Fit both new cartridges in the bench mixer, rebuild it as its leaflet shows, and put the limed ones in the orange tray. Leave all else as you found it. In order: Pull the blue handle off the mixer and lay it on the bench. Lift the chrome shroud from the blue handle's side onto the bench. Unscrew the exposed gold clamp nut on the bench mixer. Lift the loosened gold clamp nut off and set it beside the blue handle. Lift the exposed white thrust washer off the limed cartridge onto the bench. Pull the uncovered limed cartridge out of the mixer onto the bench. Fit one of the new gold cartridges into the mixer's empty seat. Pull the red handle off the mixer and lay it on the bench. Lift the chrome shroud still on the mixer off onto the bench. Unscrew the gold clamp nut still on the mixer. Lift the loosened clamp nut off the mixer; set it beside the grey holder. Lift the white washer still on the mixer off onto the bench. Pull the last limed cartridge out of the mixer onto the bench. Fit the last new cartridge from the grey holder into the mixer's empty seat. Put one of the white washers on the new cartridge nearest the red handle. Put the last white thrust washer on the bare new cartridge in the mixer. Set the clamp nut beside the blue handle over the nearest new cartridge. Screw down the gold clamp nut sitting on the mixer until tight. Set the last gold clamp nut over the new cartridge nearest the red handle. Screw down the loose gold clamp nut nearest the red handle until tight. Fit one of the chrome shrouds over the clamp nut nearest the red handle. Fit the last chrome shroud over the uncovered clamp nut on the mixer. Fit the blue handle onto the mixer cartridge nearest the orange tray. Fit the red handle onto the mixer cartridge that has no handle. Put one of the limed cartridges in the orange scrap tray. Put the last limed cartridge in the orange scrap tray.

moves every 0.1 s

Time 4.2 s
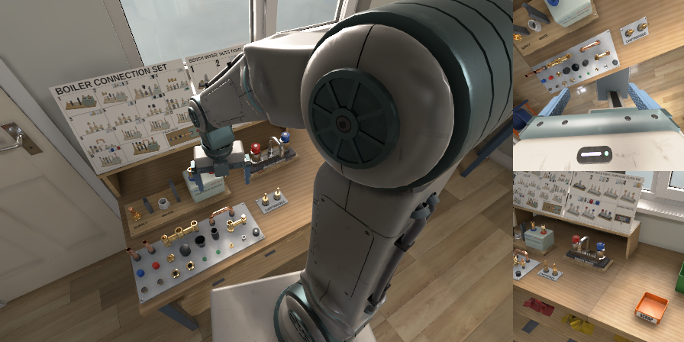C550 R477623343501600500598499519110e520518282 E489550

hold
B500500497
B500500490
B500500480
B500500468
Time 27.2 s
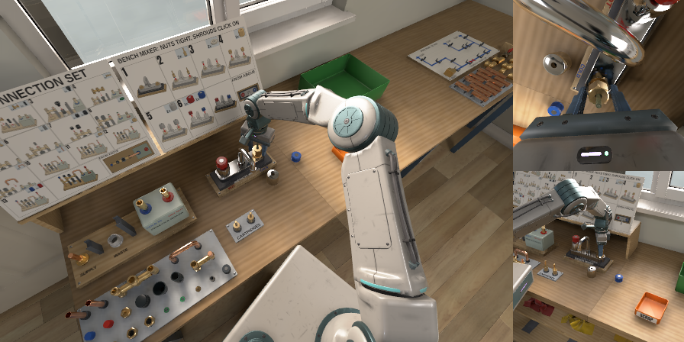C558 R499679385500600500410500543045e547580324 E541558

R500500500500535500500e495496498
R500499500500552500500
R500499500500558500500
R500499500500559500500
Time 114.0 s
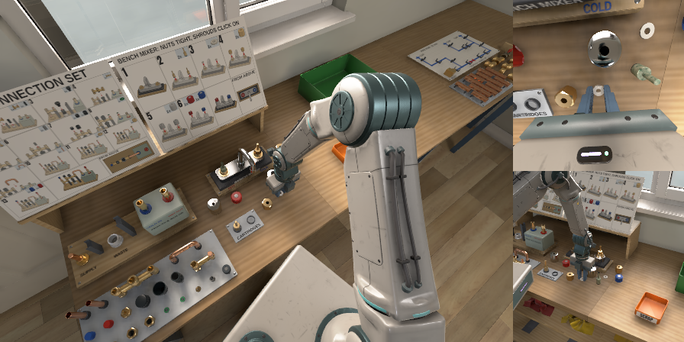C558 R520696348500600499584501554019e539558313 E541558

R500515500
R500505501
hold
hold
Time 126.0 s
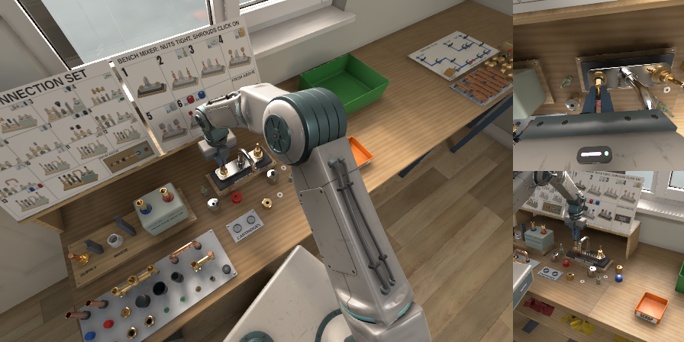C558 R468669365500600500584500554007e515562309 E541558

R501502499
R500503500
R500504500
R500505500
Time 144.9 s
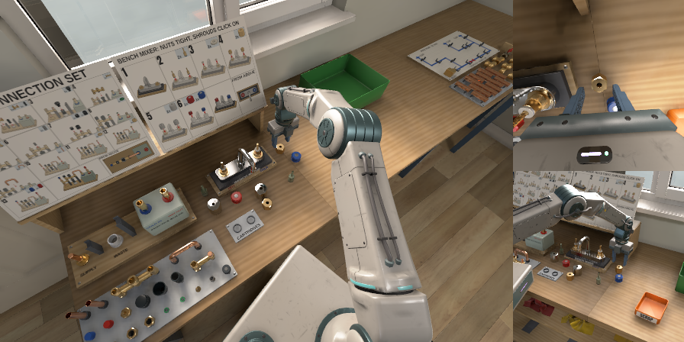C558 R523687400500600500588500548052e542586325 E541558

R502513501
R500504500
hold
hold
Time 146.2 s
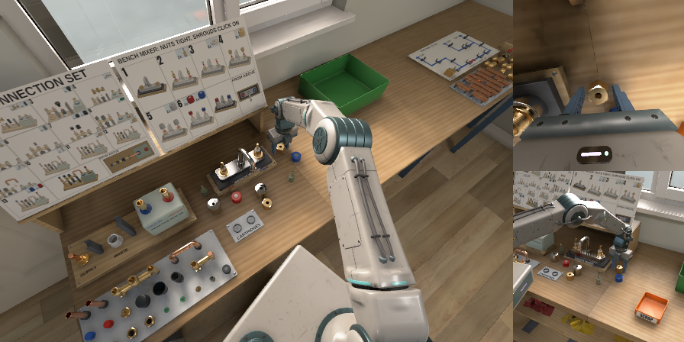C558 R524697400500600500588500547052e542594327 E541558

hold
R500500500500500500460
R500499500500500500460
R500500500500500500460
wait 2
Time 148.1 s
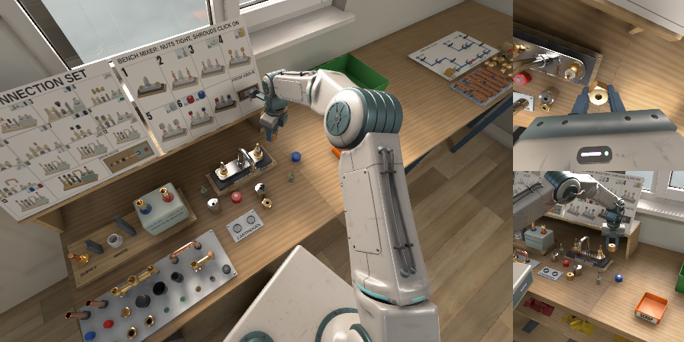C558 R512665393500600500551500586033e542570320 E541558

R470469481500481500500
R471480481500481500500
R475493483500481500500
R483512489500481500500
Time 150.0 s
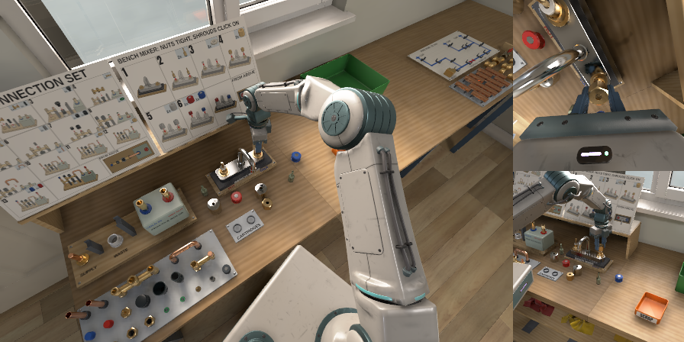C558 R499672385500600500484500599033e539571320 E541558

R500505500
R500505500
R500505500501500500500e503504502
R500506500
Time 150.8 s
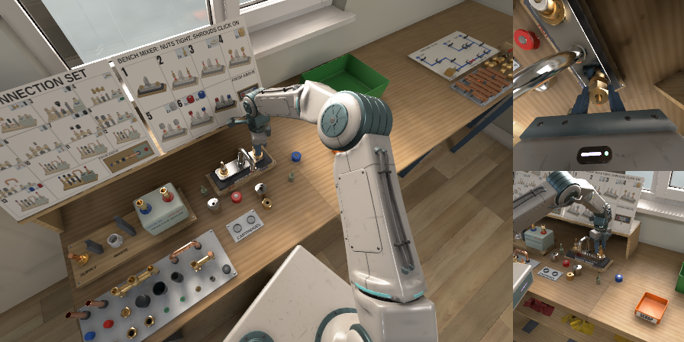C558 R499677385500600500484500599033e540574321 E541558

R501505500
R500504500
R500502500
hold
hold
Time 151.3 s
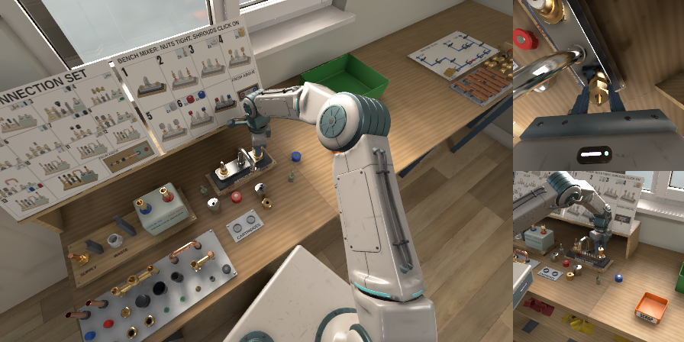C558 R499678385500600500484500599033e540575322 E541558

R500501500500523500500
R501501500500545500500
R501501500500557500500
R501501499500557500500
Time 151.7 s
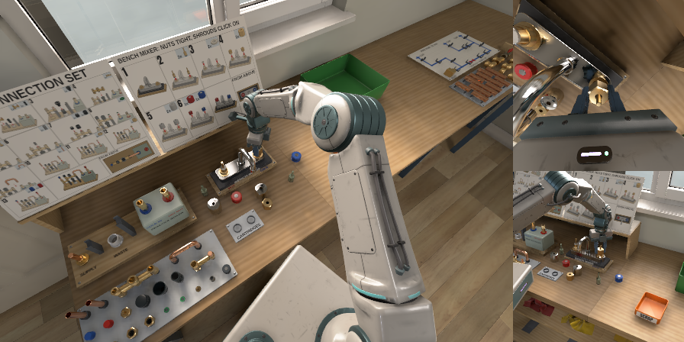C558 R499678385500600500534500594033e536573320 E541558

R501501499500557501500
R500501499500557501500
R500501499500558501500
R500501499500558501500
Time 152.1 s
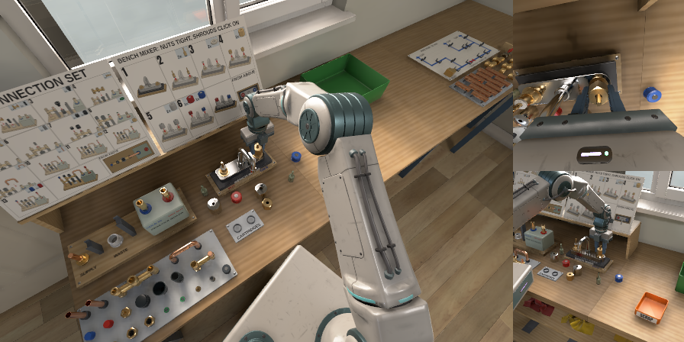C558 R499678385500600500592499540033e529571318 E541558

R500501499500557501500
R500501499500557501500
R500501499500557501500
R500501499500557501500
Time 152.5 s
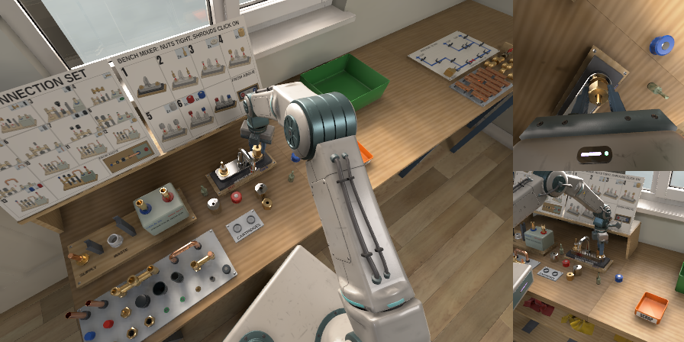C558 R499678385501600500592499461033e522571316 E541558

R499500499500557501500
R499500499500558501500
R499500499500558501500
R499500500501553501500
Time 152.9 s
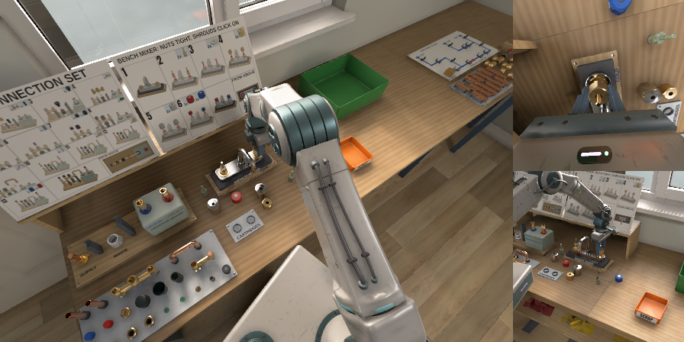C558 R499678385501600500535499406033e516571314 E541558

R499500500501534501500
R499500500501514501500
hold
hold
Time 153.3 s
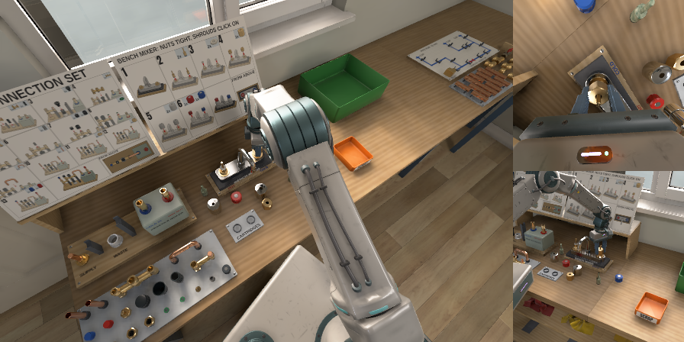C558 R499678385501600499505499400033e513571313 E541558

R499500500501500501512
hold
hold
hold
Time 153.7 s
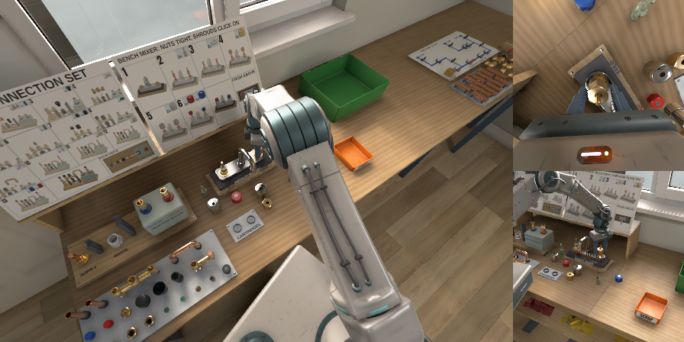C558 R499678385500600500505500400045e513571313 E541558

R501500501500496500500
R500500501500476500500
R500500500500455500500
R501499499500444500500
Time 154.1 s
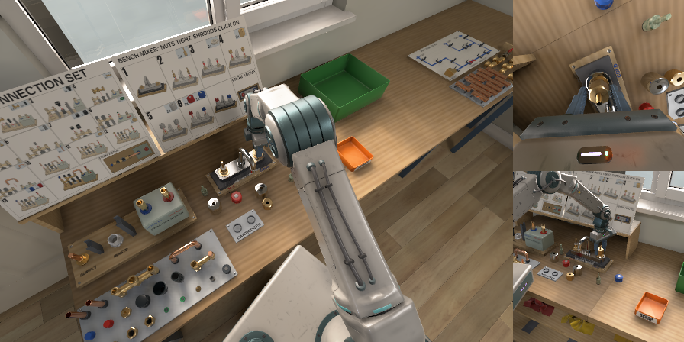C558 R499678385500600500535500406045e516571314 E541558

R501500499500441500500
R500500500500441500500
R500500500500441500500
R500499500500441500500
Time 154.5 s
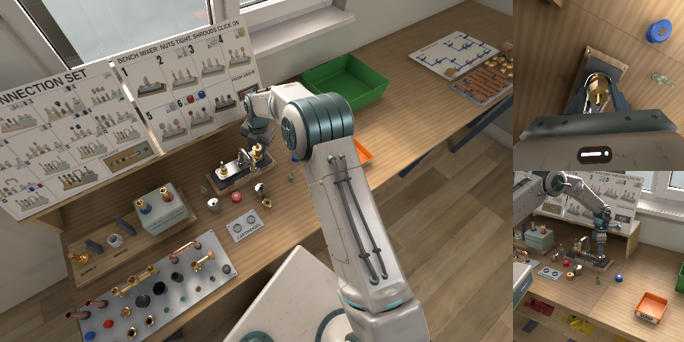C558 R499678385500600500593500463045e523570316 E541558

R500500500500441500500
R500500500501441500500
R500500499501441500500
R500500499500441500500
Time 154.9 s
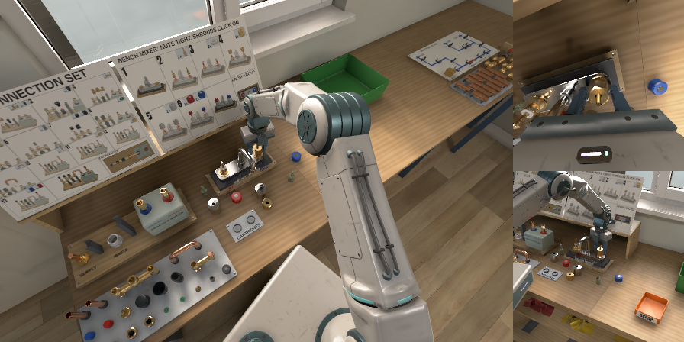C558 R499678385500600500589500545045e530571318 E541558

R500500500500441499500
R500500500500441499500
R500500500500441500500
R500500499500441500500
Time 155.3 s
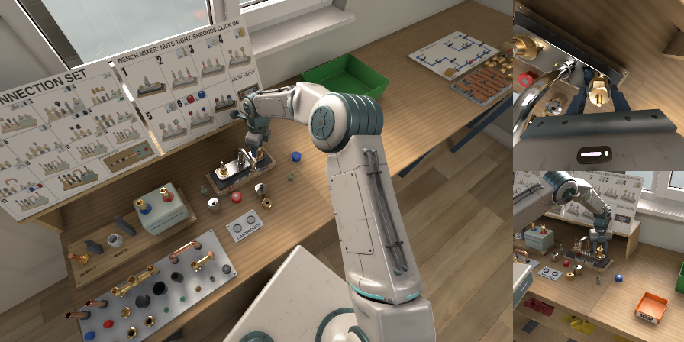C558 R499678385500600500526500596045e536574321 E541558

R501500500501441500500
R500500499501441500500
R500500499500441500500
R500500500500441500500
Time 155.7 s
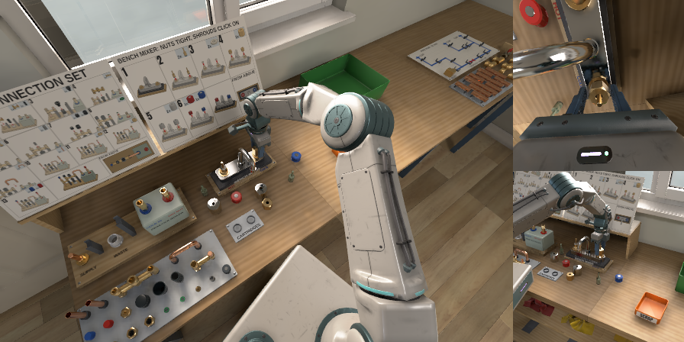C558 R499678385500600500446500584045e542576322 E541558

R500500501500445500500
R500500500500464500500
R500500499
hold
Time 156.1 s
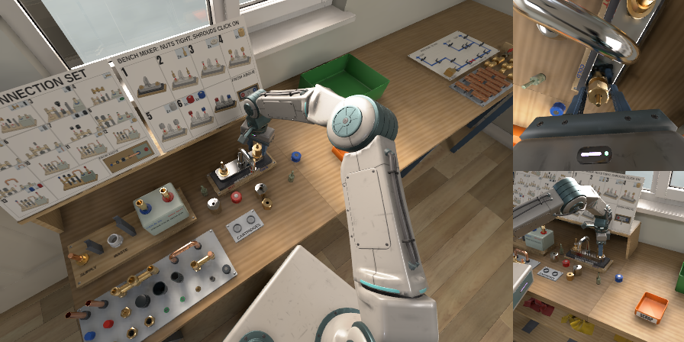C558 R499678385500600500411500545045e546579323 E541558

R500499500500500500460
R501500500500500500460
R500500500500500500467
hold
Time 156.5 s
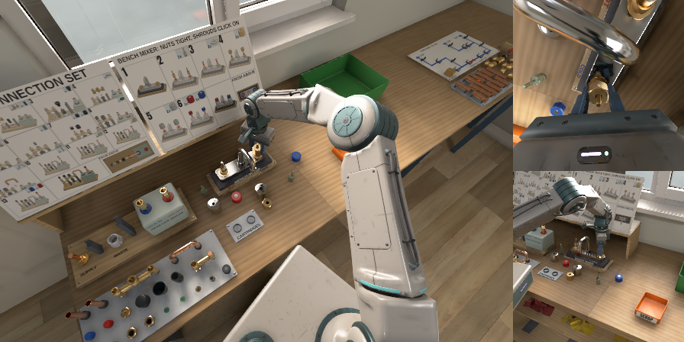C558 R499678385500600500411500545033e546579323 E541558

R500500500500504500500
R500500500500523500500
R500500500500545500500
R500500500500557500500
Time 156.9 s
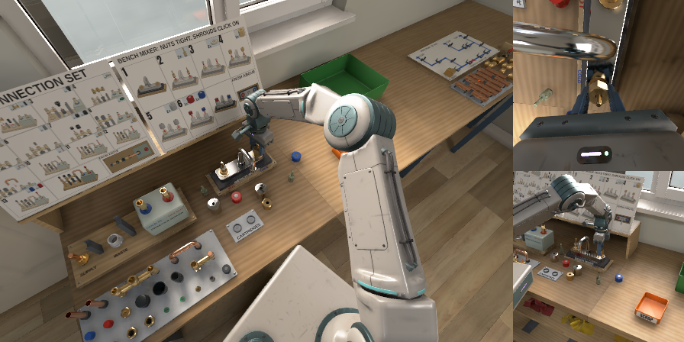C558 R499678385500600500437500577033e544577323 E541558

R501500500500559500500
R501500500500559500500
R501500500500559500500
R501499500500559500500
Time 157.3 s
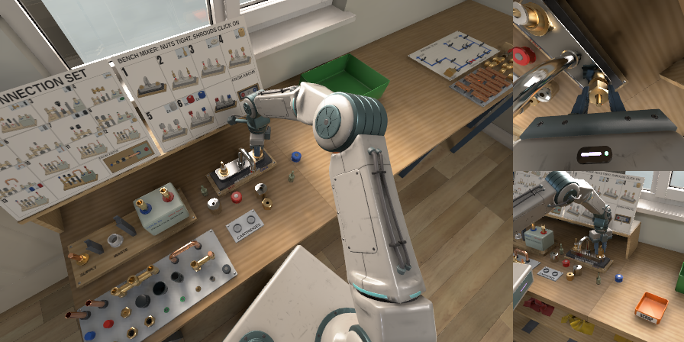C558 R499678385500600500515500599033e538574321 E541558

R501499500500559501500
R501499500500559501500
R501499500500560501500
R501499499500560501500
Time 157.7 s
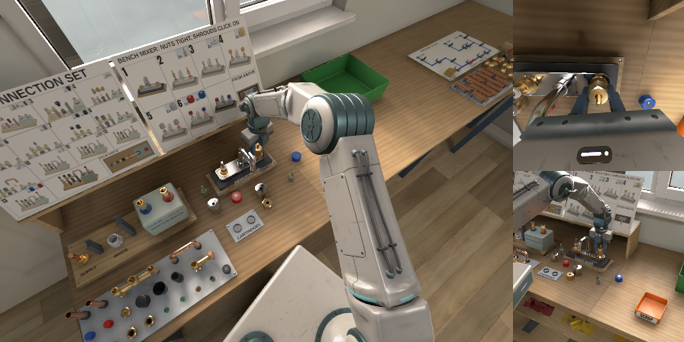C558 R499678385500600500584500555033e531572319 E541558

R501499499500559501500
R501499499500559501500
R500499499500559501500
R500499499500559501500
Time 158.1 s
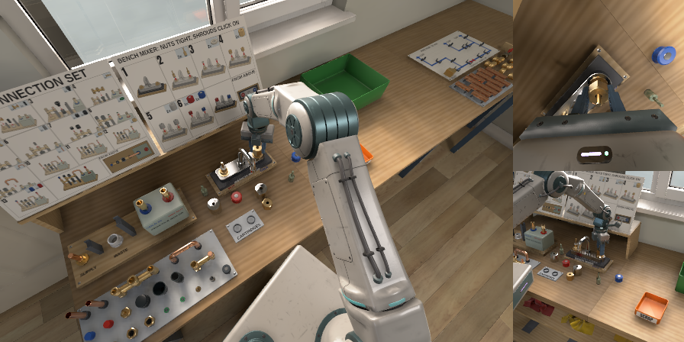C558 R499678385501600500597499475033e524571317 E541558

R500499500500559501500
R500499500500559501500
R500498500500559501500
R500498500501559501500
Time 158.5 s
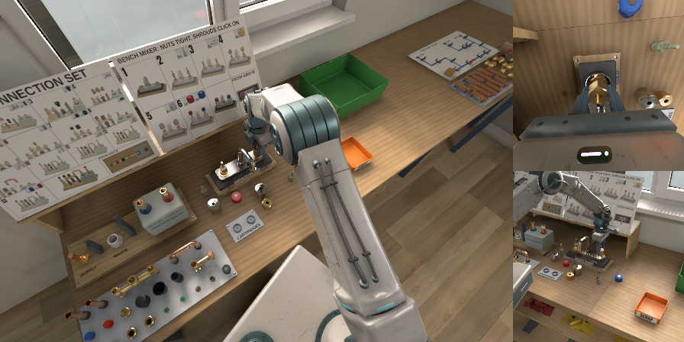C558 R499679385501600500546499411033e517571314 E541558

R500498500501555501500
R500498501501536501500
R500498501501515501500
hold
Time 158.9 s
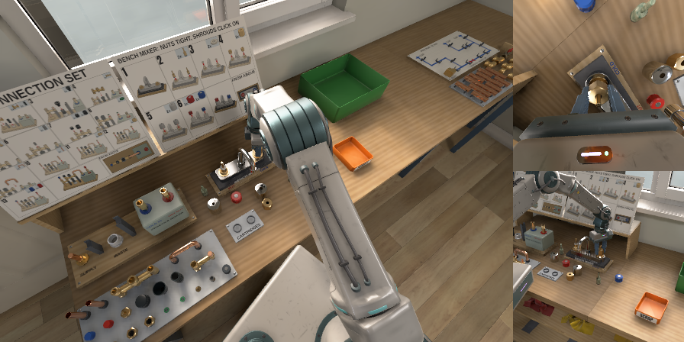C558 R499679385501600499505499400033e513572313 E541558

hold
R500498501501499501512
hold
R500499501
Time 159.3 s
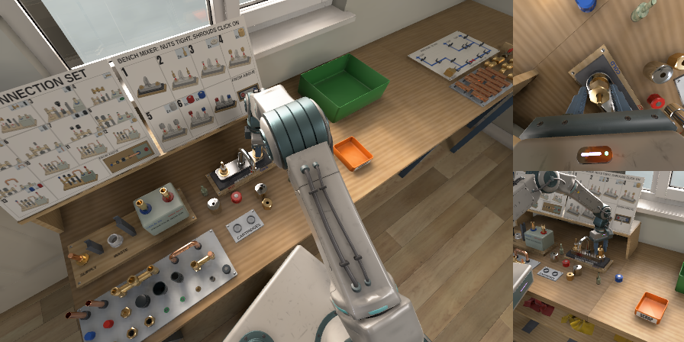C558 R499678385500600500505500400045e513571313 E541558

R500501499
R500501499500496500500
R500500499500477500500
R500500499500455500500
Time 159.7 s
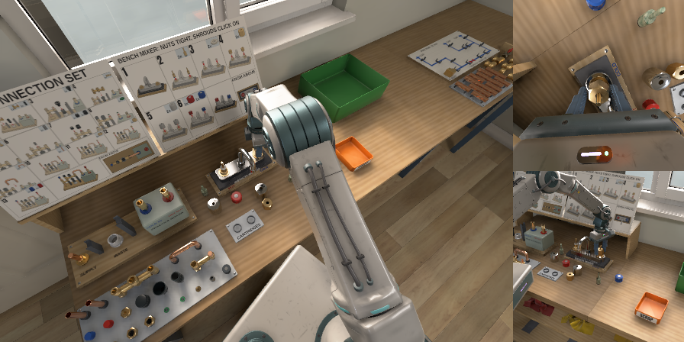C558 R499678385500600500526500403045e514571313 E541558

R501500500500443500500
R500500500500441500500
R500500500500441500500
R500500500500441500500
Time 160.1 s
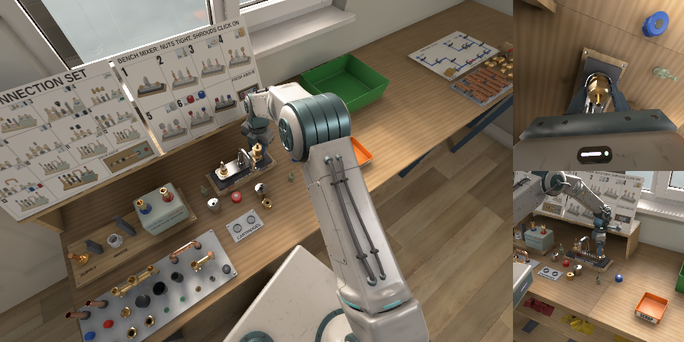C558 R499678385500600500589500454045e521571316 E541558

R500500500501441500500
R500500499501441500500
R500500499500441499500
R500500500500441499500
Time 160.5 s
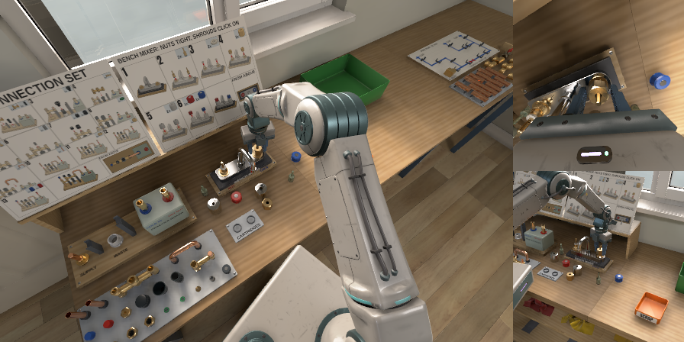C558 R499678385500600500594500535045e528571318 E541558

R500500500500441500500
R501500499500441500500
R500499499500441500500
R499500500500441500500
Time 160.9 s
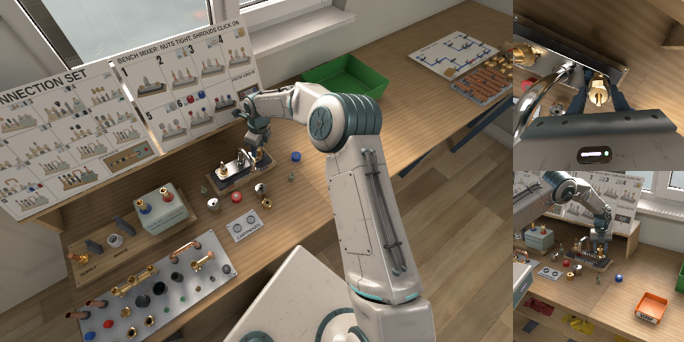C558 R499678385500600500536500593045e535573320 E541558

R500500500501441500500
R501500499501441500500
R500499499501441500500
R500500500500441500500
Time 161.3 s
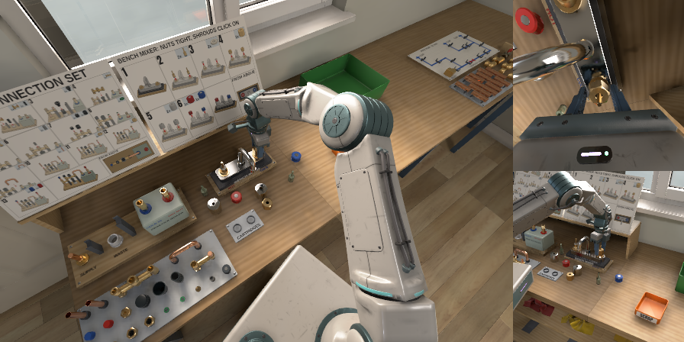C558 R499678385500600500455500589045e541575322 E541558

R500500500500441500500
R501500500500445500500
R500500499501465500500
R500500500500486500500
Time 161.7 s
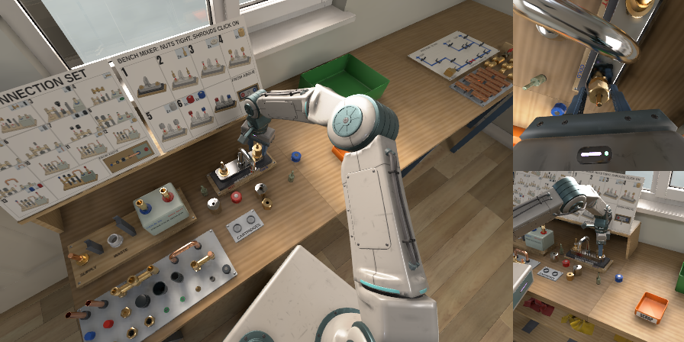C558 R499679385500600500411500546045e546578323 E541558

R499500500
R500500500500500500460
R500500499500500500460
R500500500500500500464
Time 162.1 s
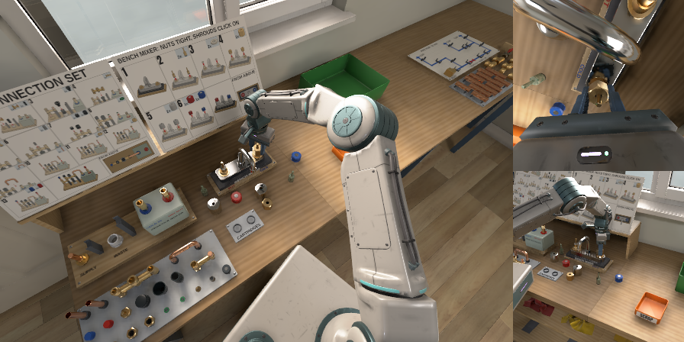C558 R499679385500600500411500545033e546579323 E541558

hold
R500500500500504500500
R500500500500524500500
R500500500500545500500
